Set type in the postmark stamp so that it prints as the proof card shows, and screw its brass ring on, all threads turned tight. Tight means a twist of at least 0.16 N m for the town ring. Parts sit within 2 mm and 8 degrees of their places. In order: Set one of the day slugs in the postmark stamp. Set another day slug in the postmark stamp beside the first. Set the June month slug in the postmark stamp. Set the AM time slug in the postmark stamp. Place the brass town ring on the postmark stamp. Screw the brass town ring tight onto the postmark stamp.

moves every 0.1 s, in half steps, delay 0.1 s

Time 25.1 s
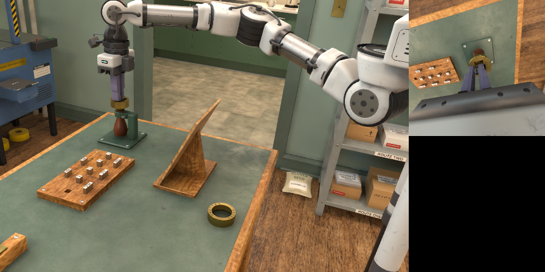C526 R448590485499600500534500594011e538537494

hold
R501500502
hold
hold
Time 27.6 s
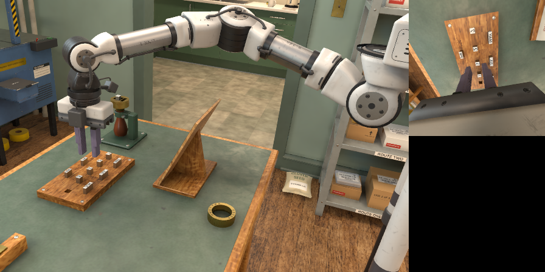C526 R442608432499600499595501468024e522538472

R500518500
R500506500500500500500
R500500500
hold
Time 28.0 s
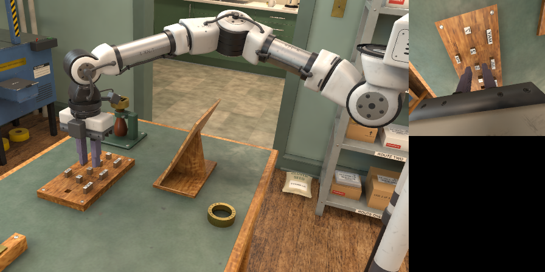C526 R442612432499600500594501466024e522539472

hold
R500512500
R500522500
R500526500
R500518500
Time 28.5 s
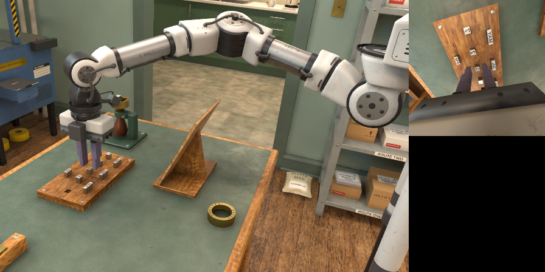C526 R442615432499600499594500466024e522540472

hold
hold
R500500502
R500500502500500500476
hold
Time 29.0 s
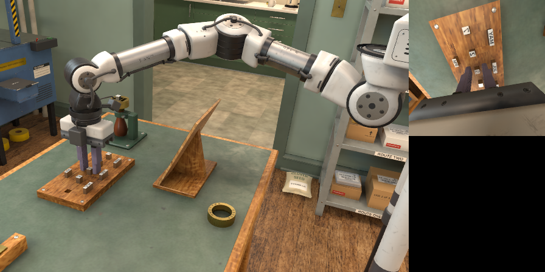C526 R442616432499600499594501466024e521541472

hold
hold
hold
hold
